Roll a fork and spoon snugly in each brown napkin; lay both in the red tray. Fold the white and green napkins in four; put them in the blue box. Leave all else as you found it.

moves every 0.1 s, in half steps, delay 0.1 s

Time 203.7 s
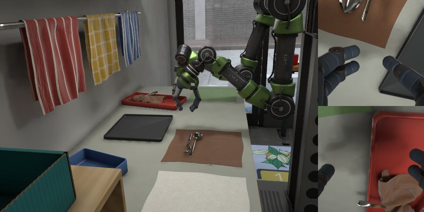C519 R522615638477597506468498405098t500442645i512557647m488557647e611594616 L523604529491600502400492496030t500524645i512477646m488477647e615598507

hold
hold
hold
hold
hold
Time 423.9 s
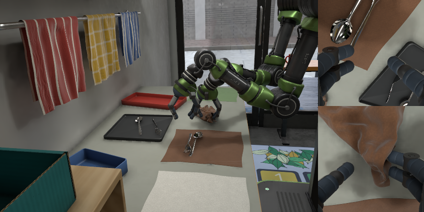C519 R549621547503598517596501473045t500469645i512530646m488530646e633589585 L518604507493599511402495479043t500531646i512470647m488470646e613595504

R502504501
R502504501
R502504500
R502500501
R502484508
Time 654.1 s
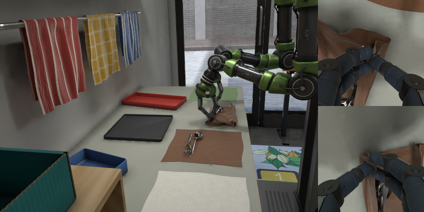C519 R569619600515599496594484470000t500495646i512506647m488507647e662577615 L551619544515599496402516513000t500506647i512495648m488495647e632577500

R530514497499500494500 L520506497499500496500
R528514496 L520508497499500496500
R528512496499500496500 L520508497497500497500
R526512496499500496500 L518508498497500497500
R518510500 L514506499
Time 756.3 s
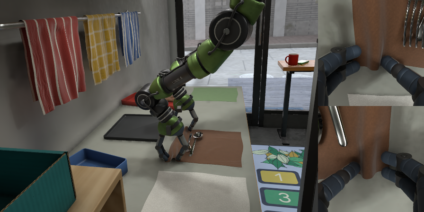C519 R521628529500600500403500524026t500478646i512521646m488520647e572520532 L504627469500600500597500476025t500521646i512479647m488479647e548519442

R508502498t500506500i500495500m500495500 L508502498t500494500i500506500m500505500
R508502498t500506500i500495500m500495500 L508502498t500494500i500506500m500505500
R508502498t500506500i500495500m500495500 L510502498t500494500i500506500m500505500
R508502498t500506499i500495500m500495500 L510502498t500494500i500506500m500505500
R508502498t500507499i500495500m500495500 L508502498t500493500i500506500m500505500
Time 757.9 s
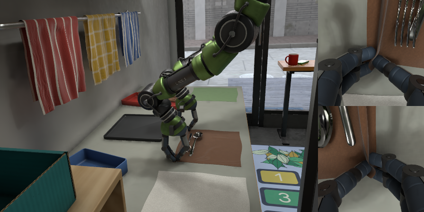C519 R523627528500600500403500524000t500492647i512504647m488505648e576521532 L506627468500600500597500476000t500510645i512498647m488497646e551521441

hold
hold
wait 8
R504496501 L505494497
R506488501 L509486496
R508480500 L511480495
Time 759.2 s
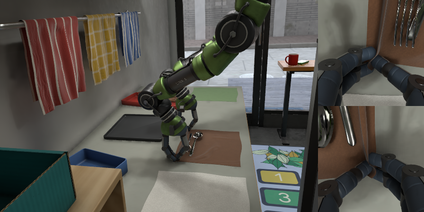C519 R523627528500600500403500524000t500493646i512504647m488506648e576522532 L506627468500600500597500476000t500509645i512498647m488498646e552521441

R510476500 L513476495
R518476498500500498500 L519476493500500498500
R522478497499500496500 L522476491
R528480496499500494500 L526478490499500496500
R528480496499500494500 L526480490499500494500
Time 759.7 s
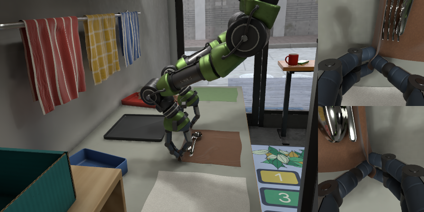C519 R525623528501600500403501524000t500494647i512504647m488506648e582524532 L509623467501600500597499476000t500509645i512497647m488498646e558523438

R530486497499500494500 L529486491499500494500
R530490497499500494500 L529490491497500495500
R530494497499500494500 L529494491497500495500
R530496497499500494500 L528496489498500492500
R530496495499500494500 L526498490
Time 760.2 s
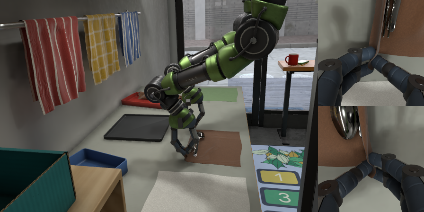C519 R531620527505600499403506524000t500494647i512504647m488506648e587525532 L515620465505600499597495476000t500509645i512497647m488498646e563525435

R530498495501500494500 L528498489499500494500
R532500495501500494500 L530500489499500494500
R534504496499500494500 L530504489497500495500
R534506496499500494500 L531506491497500495500
R534508496499500494500 L533508490498500492500
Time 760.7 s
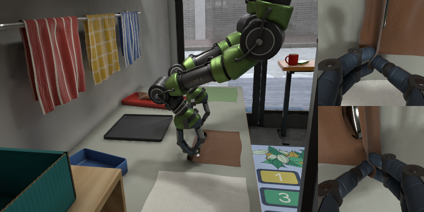C519 R537620525509600498403510524000t500494647i512504647m488506648e591526532 L521620464509600498597491477000t500509645i512497647m488498646e566526434

R534508494498500492500 L533508490498500492500
R532508495 L532508488
R524504496 L522506491
hold
R509500502
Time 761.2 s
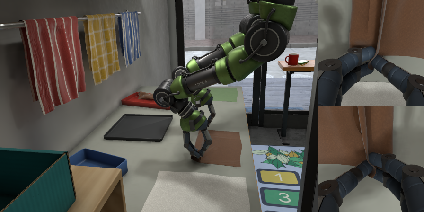C519 R543622524513599497404513524000t500494647i512504647m488506648e594526532 L527622462513599498596487477000t500509645i512497647m488498646e569526433

L503500497
hold
hold
hold
hold
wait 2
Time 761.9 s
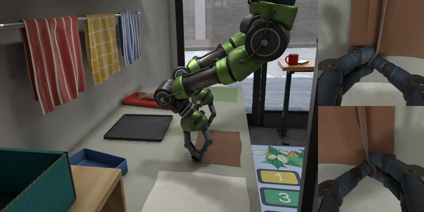C519 R543622524513599497404513524000t500494647i512504647m488506648e594526532 L527622462513599498596487477000t500509645i512497647m488498646e569526432

hold
hold
hold
hold
hold
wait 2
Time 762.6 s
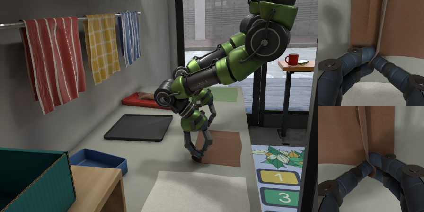C519 R543622524513599497404513524000t500494646i512504647m488505648e594526532 L527622462513599498596487477000t500509645i512497647m488498646e569526432

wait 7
R508504500 L509504496
R516506498 L517506494
R522510497 L523510493
R523510494 L525510492
R521512495 L521512493
R518514498 L519514493
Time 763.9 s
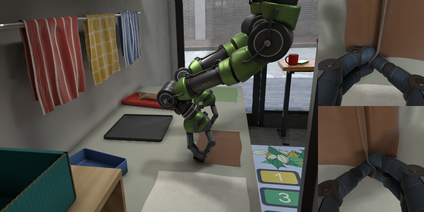C519 R546623523513599497404513524000t500494646i512504647m488505648e596527531 L530623462513599497596487477000t500509645i512497647m488498646e571527431

R516516498 L515516494500500498500
R516516498t500516492m500487494 L515516494t500488494m500508496
R516512498t500511494i500493496m500491495 L515512494t500491496i500506496m500504497
R518506498t500504497i500498498m500497497 L517506494t500497499i500499499m500498500
R520502497t500493499i500508500m500507499 L517502494t500505501i500490500m500490501
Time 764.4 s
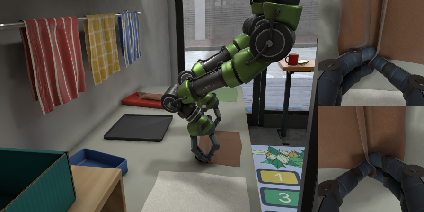C519 R548626523513599497404513524000t500494646i512504647m488506648e597527531 L533626461514599497596486477000t500509645i512497647m488498646e572527431

R520502497t500497499i500503500m500502499 L519502493t500503501i500493500m500492501
R519500495t500489500i500512500m500511500 L517502494t500510501i500487500m500487501
R516500496t500496500i500505500m500504500 L518500496t500504500i500495500m500495500
R518500496t500492500i500508500m500508500 L518500496t500507500i500493500m500493500
R518500496t500497500i500504500m500504500 L519500495t500503500i500497500m500497500
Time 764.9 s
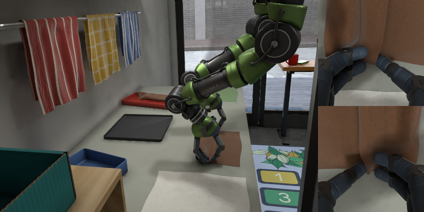C519 R552626522513599497404513524011t500486645i512513646m488513646e601527531 L536627460514599497596486477013t500516646i512486647m488485647e575527430

R519500495t500495500i500505500m500506500 L519500495t500504500i500495500m500496500
R519500495t500496500i500504500 L519498495t500503500m500497500
R519500495t500496500i500504500m500504500 L519498495t500504500i500496500m500496500
R519498495t500496500i500504500m500504500 L519498495i500496500m500496500
R519490495500500502500 L519492495501500504500t500503500
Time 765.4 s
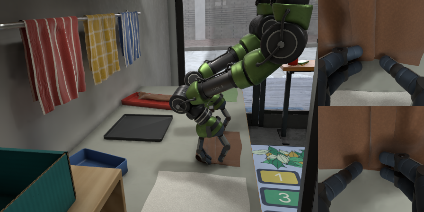C519 R556627521513599497404513524023t500480645i512519647m488519646e604528532 L540626459514599497596486477023t500521646i512480647m488481647e578527428

R519482495501500506500t500496500i500504500m500504500 L519482495502500508500t500503500i500497500m500496500
R521474495502500510500 L519474495503500512500
R521468495503500512500t500496500i500504500m500504500 L521468495503500512500t500504500i500497500m500496500
R521466495503500512500 L521466495503500512500i500497500
R519468495503500512500 L519468495503500512500
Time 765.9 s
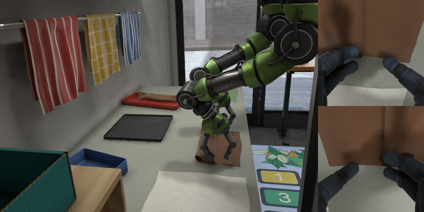C519 R559624520510600498403510524032t500475645i512524647m488524646e613528532 L543624458510600498597490477031t500524646i512477647m488476647e586528423

R514478497 L514478497
R508488498
hold
hold
hold
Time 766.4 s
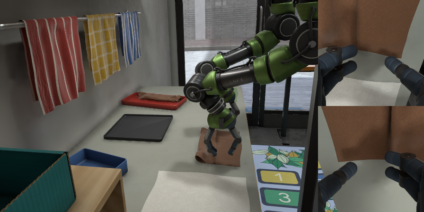C519 R562619520504600499403504524036t500473645i512526647m488526646e620527533 L546619458504600500597496477036t500527646i512474647m488474647e592527419

hold
hold
R500498502
hold
hold
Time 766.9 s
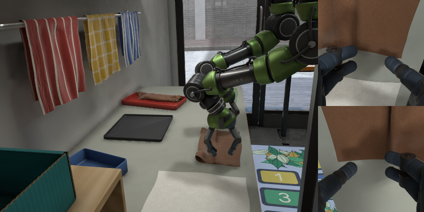C519 R562619520504600499403504524036t500473645i512526647m488526646e620527533 L546619458504600500597496477036t500527646i512474647m488474647e592527419

hold
R512508497501500504500t500498500i500502500m500502500 L510506500501500504500t500502500i500498500m500498500
R521514493501500506500t500496500i500504500m500504500 L520514497501500506500t500504500i500496500m500496500
R529520491502500508500t500496500i500504500m500504500 L528520497502500508500t500504500i500496500m500496500
R531522491502500510500t500496500i500504500m500504500 L530522497502500510500
R531522491502500510500t500496500i500504500m500504500 L528522497502500510500t500504500i500496500m500496500
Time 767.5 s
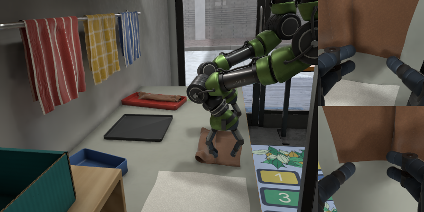C519 R564621519501600500403501524042t500470646i512529647m488529647e623527534 L548621457501600500597499476042t500530646i512471647m488471647e594527418

R531522491502500510500 L526522498502500508500
R521520493 L518518500501500506500
R511516495 L510516500
R506514499 L504512499
R502512500 L502512500
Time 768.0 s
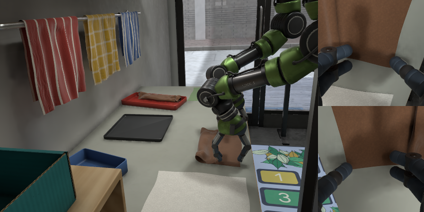C519 R569625518496600502403496524049t500466645i512532647m488532647e627526535 L552625457496600501597504476049t500534646i512468647m488468647e596526415

R500510500 L502512500
R500510500 L502512500
hold
R502504500
hold
